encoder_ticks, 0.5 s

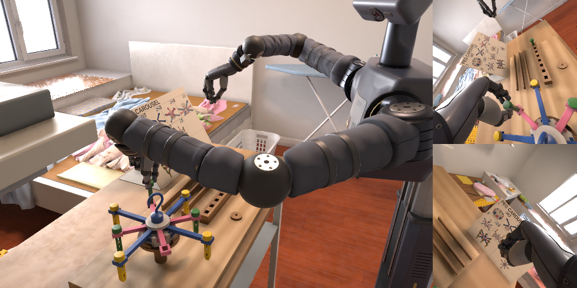R joints 109 54 -94 118 65 -73 65, 550 -184 1146, 14 1 -99, 99 8 14, 0, tips 13 43 122, 22 50 126, 4 51 126, -12 51 122, -28 53 109. L joints 81 37 -69 60 109 -80 -63, 639 212 1043, 2 -2 -100, -13 99 -2, 16, tips 15 -30 124, 24 -61 125, 6 -62 125, -10 -43 56, -22 -42 51. Torso joints 727. Base. Camera 328 914 1486, 17 -89 -41, -98 -19 0
3287,2659,976,3393,2785,1219,2787,0,13,43,122,22,50,126,4,51,126,-12,51,122,-28,53,109,2968,2470,1258,2729,3292,1137,1336,16,15,-30,124,24,-61,125,6,-62,125,-10,-43,56,-22,-42,51,727,0,0,2048

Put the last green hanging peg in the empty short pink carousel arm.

3287,2659,976,3393,2786,1219,2787,0,15,43,123,21,49,125,4,50,125,-12,51,122,-27,53,109,2967,2470,1258,2728,3292,1137,1335,31,15,-23,124,24,-71,125,6,-69,125,-10,-41,62,-21,-40,55,727,0,0,2048
